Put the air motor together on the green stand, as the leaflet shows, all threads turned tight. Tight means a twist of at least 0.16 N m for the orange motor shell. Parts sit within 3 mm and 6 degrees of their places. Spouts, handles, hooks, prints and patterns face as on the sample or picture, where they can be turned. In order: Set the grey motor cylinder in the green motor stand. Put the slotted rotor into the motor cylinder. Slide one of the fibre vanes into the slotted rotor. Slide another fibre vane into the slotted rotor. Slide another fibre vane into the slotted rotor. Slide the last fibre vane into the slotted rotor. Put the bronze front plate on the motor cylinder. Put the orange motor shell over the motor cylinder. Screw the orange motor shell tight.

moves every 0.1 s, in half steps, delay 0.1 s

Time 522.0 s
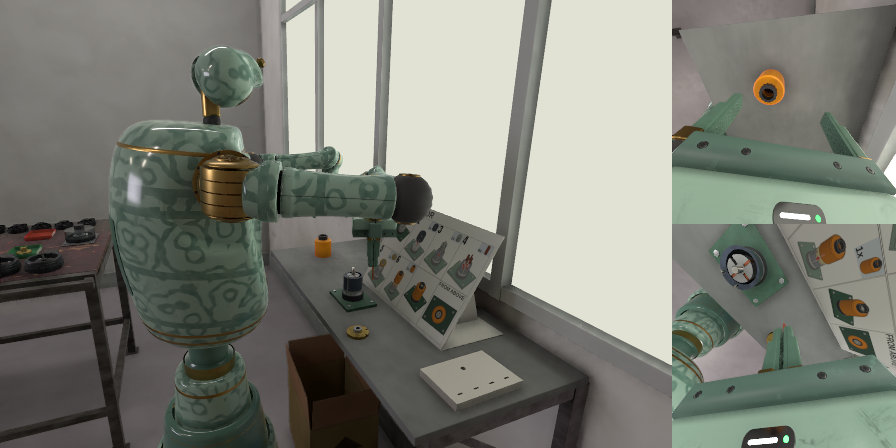C516 R524600499500600495600500508002e534539430 L495599615500600500600500509110e424549604

R446498596502460500500
R456520577502468500500
R476534544502482500500
R493536513502494500500
R502524500
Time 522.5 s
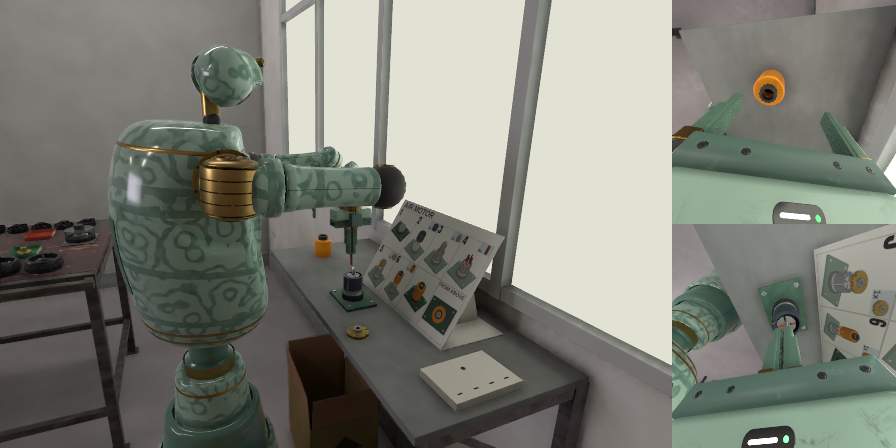C516 R512602521502600496592500539002e526539453 L495600615500600500600500509110e424549604

hold
R500500498
hold
hold
R500502496
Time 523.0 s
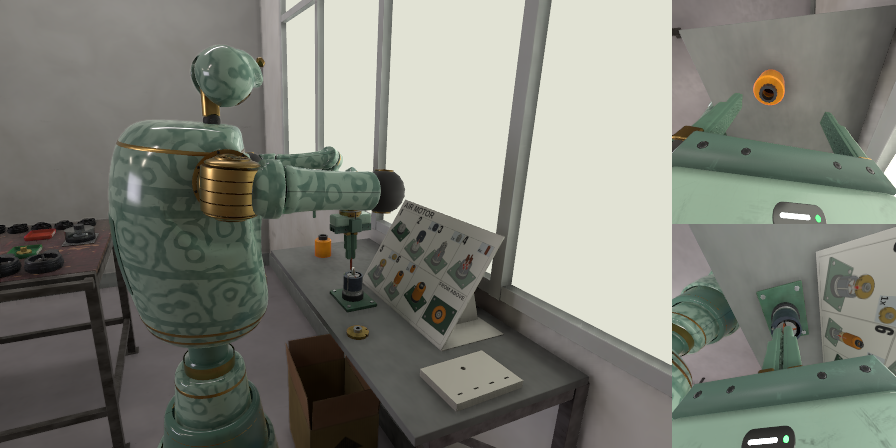C516 R512605521501600497592500540002e526541453 L495599615500600500600500509110e424549604

R500504494
R500506496
R500508498
R500508500
R500508500
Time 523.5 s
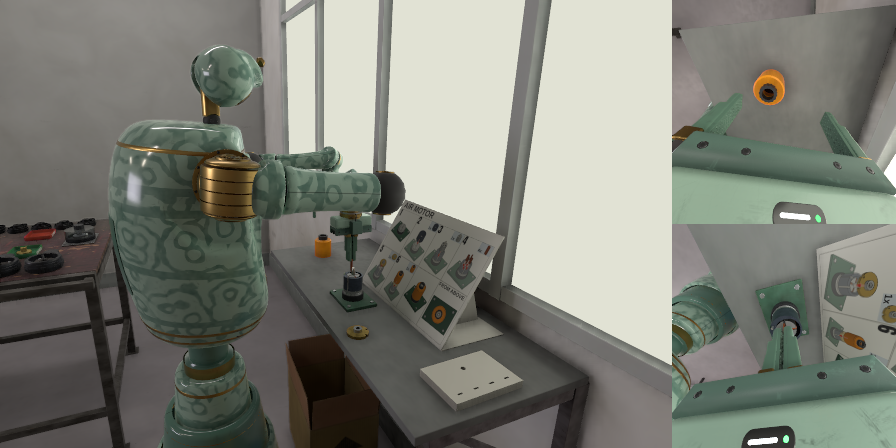C516 R512607521501600497592500540002e527542452 L495599615500600500600500509110e424549604

R498508500
R498508500
hold
R500502498
hold
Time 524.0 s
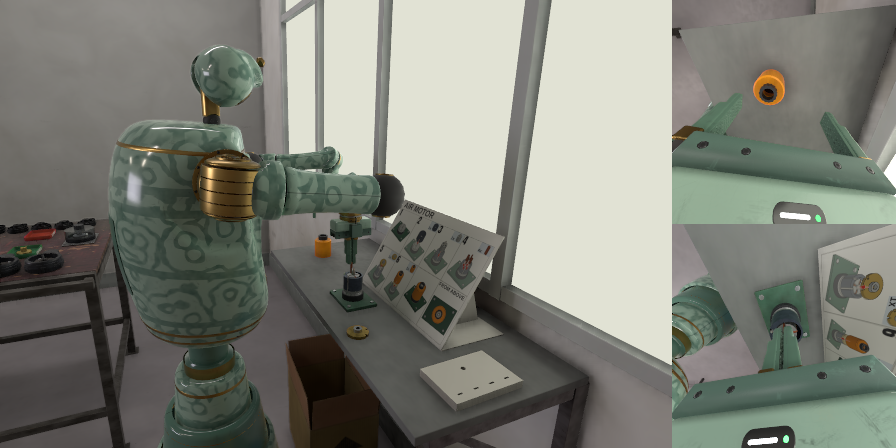C516 R512609521501600497592500540002e526543453 L495599615500600500600500509110e424549604

hold
R498512500
R500524498
R500530498
R500528498
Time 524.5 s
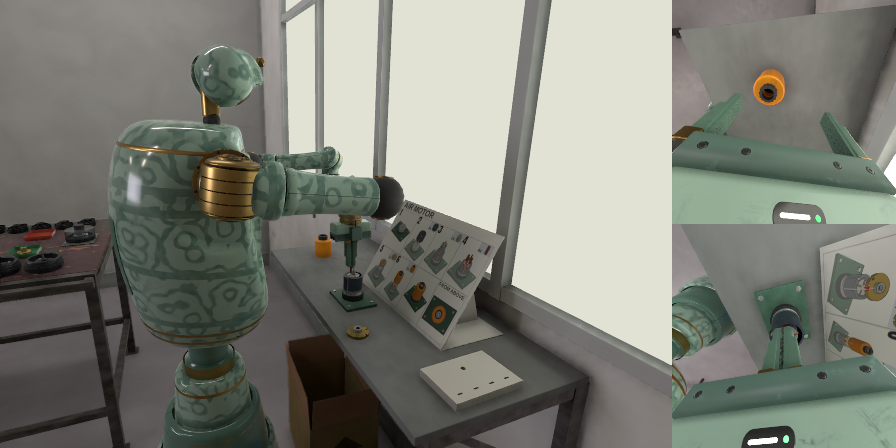C516 R512612521501600497592500540002e526545453 L495599615500600500600500509110e424549604

R500518498
R500508500
hold
R498500498500500500511
hold
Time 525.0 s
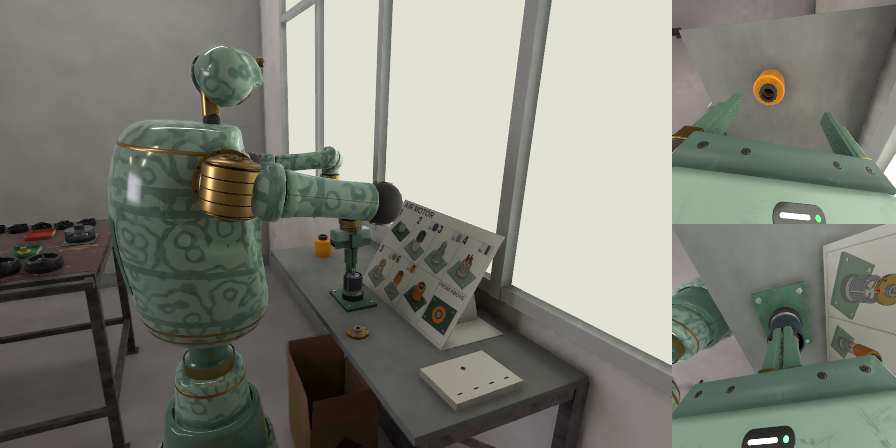C516 R512616521501600497592500540002e525547453 L495599615500600500600500509110e424549604

hold
R500500500
hold
hold
hold
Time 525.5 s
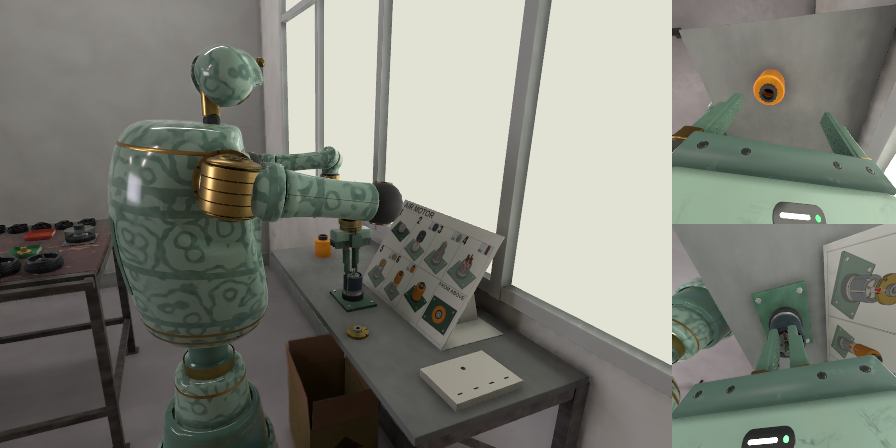C516 R512616520501600497592500540013e526548453 L495599615500600500600500509110e424549604

hold
hold
hold
hold
hold
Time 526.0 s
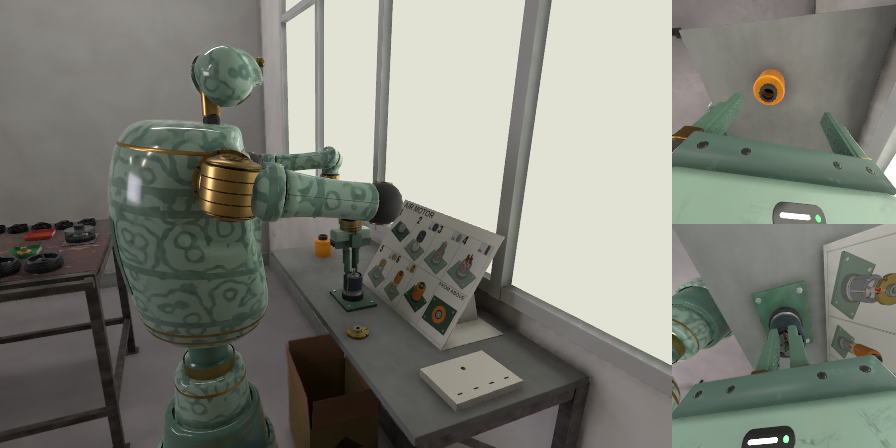C516 R512616520501600497592500540013e526547453 L495599615500600500600500509110e424549604

hold
hold
hold
R500484500
R500466500
R498440498
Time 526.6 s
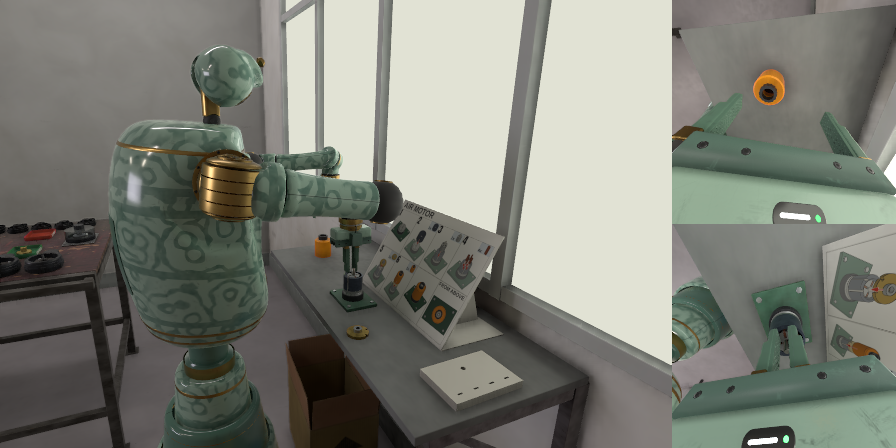C516 R512614521501600497592500540013e526547453 L495599615500600500600500509110e424549604

R499424490500498500540e511462489
R501432462504492502540
R504458432506486502540
R507504412504482502531
R508546404500480502500
